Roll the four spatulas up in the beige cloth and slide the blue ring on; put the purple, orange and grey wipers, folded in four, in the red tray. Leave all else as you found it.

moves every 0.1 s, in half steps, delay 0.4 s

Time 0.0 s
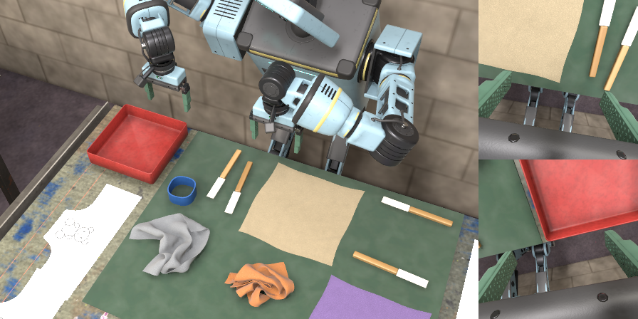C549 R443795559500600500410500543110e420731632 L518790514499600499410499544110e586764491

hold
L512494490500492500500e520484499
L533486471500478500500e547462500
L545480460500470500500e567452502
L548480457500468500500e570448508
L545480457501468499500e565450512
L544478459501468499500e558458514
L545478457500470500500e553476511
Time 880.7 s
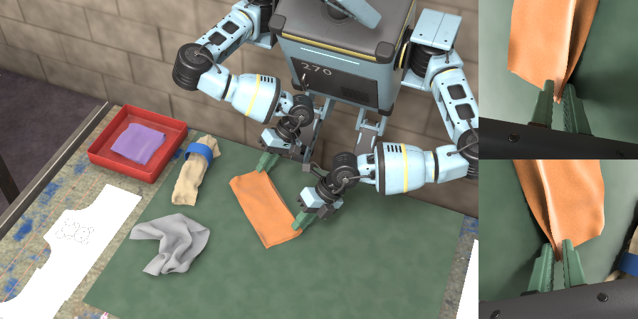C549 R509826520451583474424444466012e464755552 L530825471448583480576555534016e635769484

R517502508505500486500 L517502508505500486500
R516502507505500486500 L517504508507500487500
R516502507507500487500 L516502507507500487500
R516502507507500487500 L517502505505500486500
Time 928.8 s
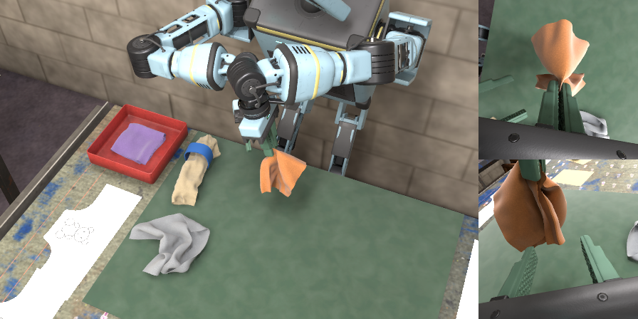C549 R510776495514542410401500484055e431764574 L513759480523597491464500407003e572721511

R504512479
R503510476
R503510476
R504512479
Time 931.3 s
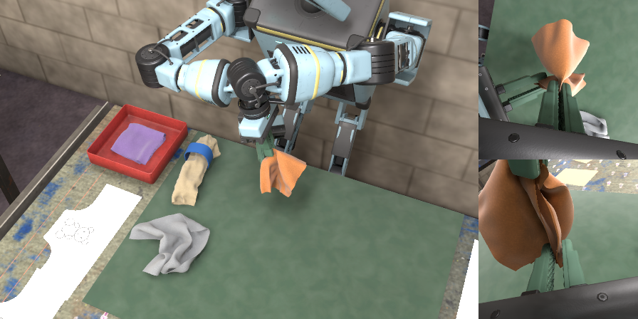C549 R513781484514542410401500484008e437767568 L513759480523597491464500407003e572721511

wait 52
R507504501507500501500 L510512490501502501500
R514506502516500504500 L520526478503504503500
R517506499519500504500 L524530471502504504500
R518508501517500502500 L523530472502506504500
R516508504517500502500 L522530477502506504500
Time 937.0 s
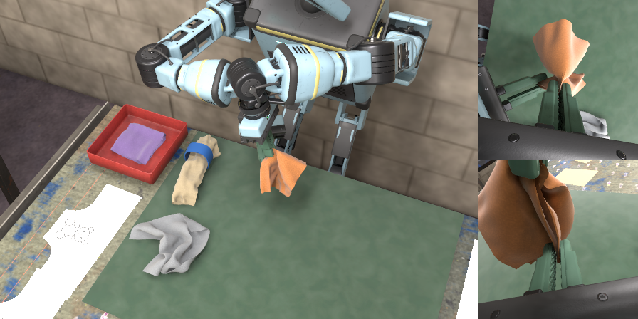C549 R513781484514542410401500484008e437767568 L513759480523597491464500407003e572721511

R516506504519500504500 L522528477500506503500
R517506502519500504500 L522528474500506503500
R517508502518500501500 L523530475503506503500
R516508504517500502500 L523530475502506504500
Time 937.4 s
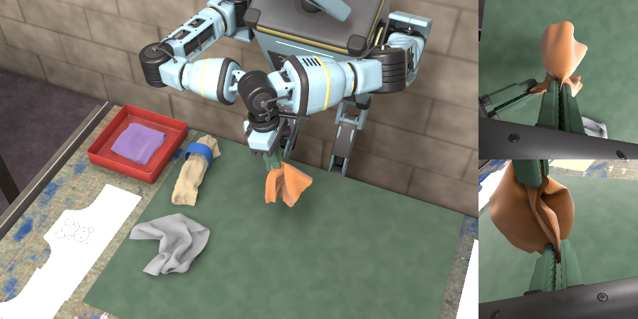C549 R517783484513553416401500485008e441764565 L518766474520598492460500408003e578723506

R516508504519500504500 L522528474500506503500
R517512497517500502500 L520530478502506504500e522510488
R515516492516500501495e525488485 L519534480502506504500e524510489
R515516490514500502500 L518536481502506504500
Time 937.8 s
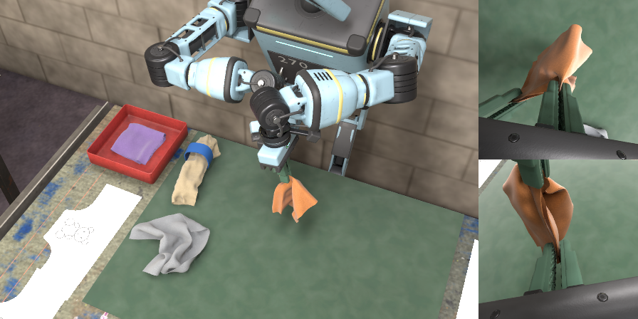C549 R520785485512565425401500485008e445760561 L523772469517598492456500410003e584727502

R515514490514498502500 L516536482502506504500
R514514488514500502500 L516536482503506503500
R517514488514500502500 L516538482503506503500
R517516488514500502500 L516536482502506504500
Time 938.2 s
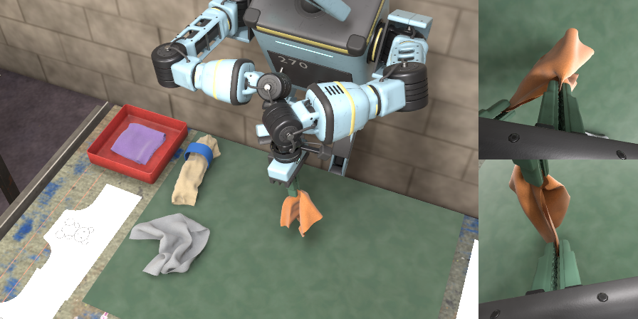C549 R523787484511573432401500485006e451758558 L527778464514599492452500412003e590730499

R514516491514500502500 L515534484502506504500
R503518503510500501500 L506530497500506503500
R492520514506500500500 L493526510
R484520520503500500500 L488522513499502501500
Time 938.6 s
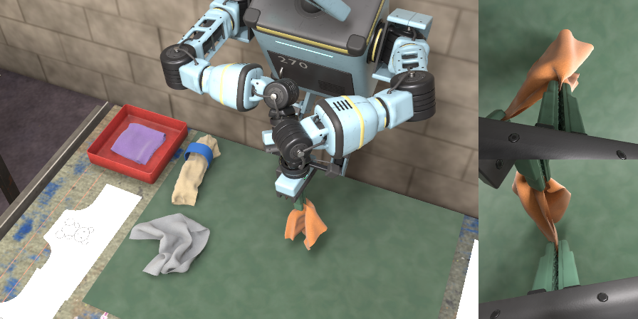C549 R527791481509581442401500484004e457757554 L531787460511599494447501415003e595734496

R484520520503500500500 L486522515501502501500
R485522519504500501500 L489524515501500501500e496506499
R485524519 L489524515500500503500e496502499
R487522520504502501500 L489522515
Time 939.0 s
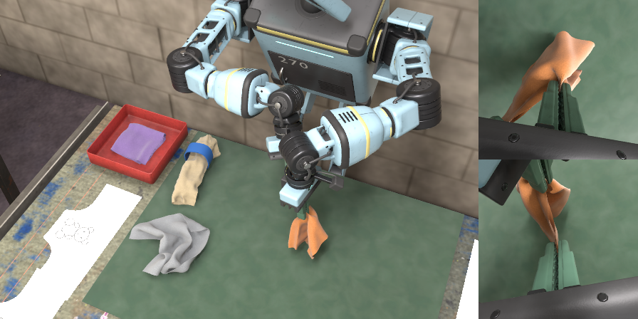C549 R528795481508585448401500484004e460759553 L532794459508600495444500417003e597738495

R487522520 L489522515500502500500
R485522519503500500500 L488522513500502500500
R485522519503500500500 L488524513500502503500
R484522520504500501500 L489524515
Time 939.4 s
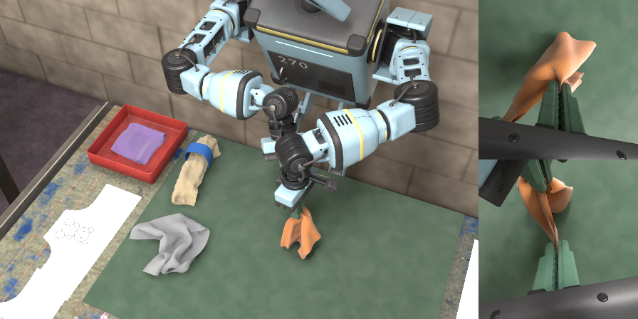C549 R526799484508586450401500484004e456761554 L529799463507600496443500418003e597739494

R485522522 L489522515
R484522523503500500500e481504512 L486520517500502500500
R482520525503500500500 L485520519501502501500
R482518525504500501500 L484518520
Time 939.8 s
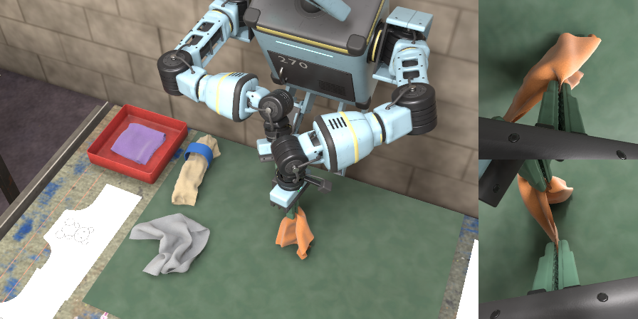C549 R523805489508587452401500484004e453764556 L526804467505600497442500419003e596741494

R481518526 L484518520499502501500
R481518526 L484518520499502501500
R481520526503502500500 L484520520501502501500
R482520525 L485520522
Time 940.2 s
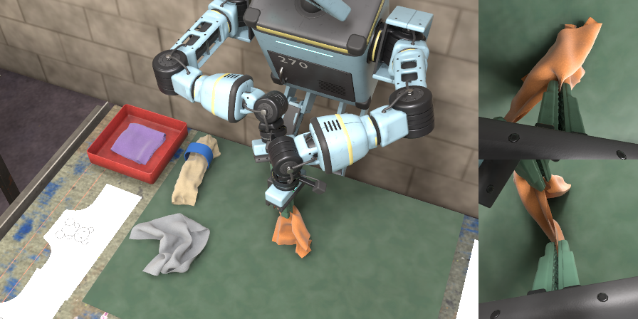C549 R519809493508588454401500484004e449765559 L523809471503600498441501419003e594744494

R482518525504500501500 L487518520
R483518527 L485518519499502501500e487498502
R481518526 L484518520500502503500
R482518525503500500500 L484518520
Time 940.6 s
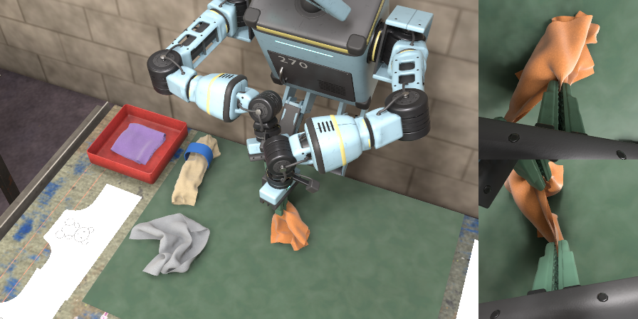C549 R516813498507589455401500484004e445768562 L519813476502600499440501420003e592746494

R481520526 L484518520500502500500
R481518526 L485516522500502500500
R483514527 L485514522
R483512527 L485514522499502501500
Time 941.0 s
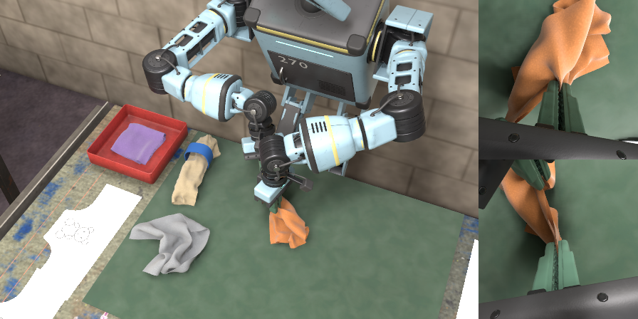C549 R512817503507590457401500484004e441770565 L515817481501600500439500421003e590747494

R480514528e481502520 L484514523
R483514527e482498519 L484512520499502499500
R483512527 L484512520499502499500
R483514527 L485514522499504499500
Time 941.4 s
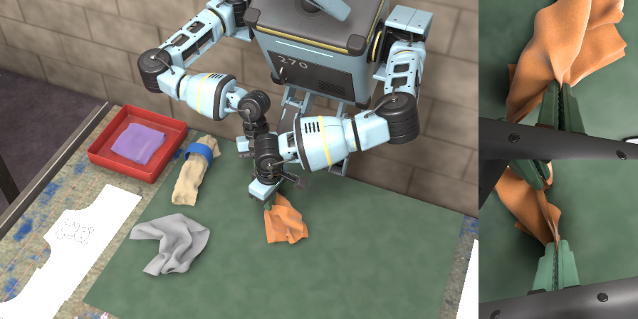C549 R509821508507590458401500484004e437772569 L512821486500600501438501421003e587748494

R484512526 L487514520
R489508517 L492508512
R495502509
L500500497
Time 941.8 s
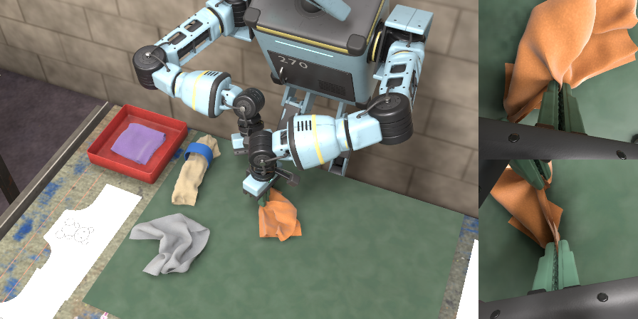C549 R505824513507590458401500484004e433773573 L508823491500600501437500422003e583750495

hold
L500500497499500499515
L501500496499500499510
hold
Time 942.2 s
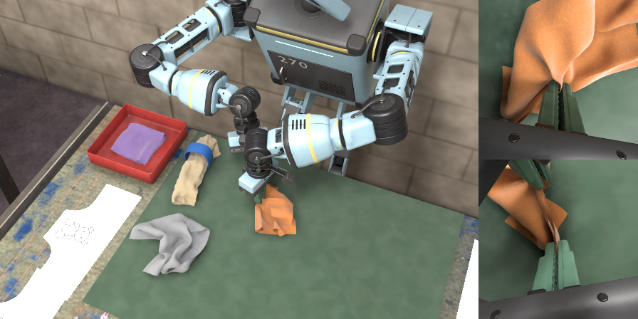C549 R503826516507590458401500484004e430774576 L506825495500600501436500423003e581751496

L500500500
hold
hold
L500500500500500500508
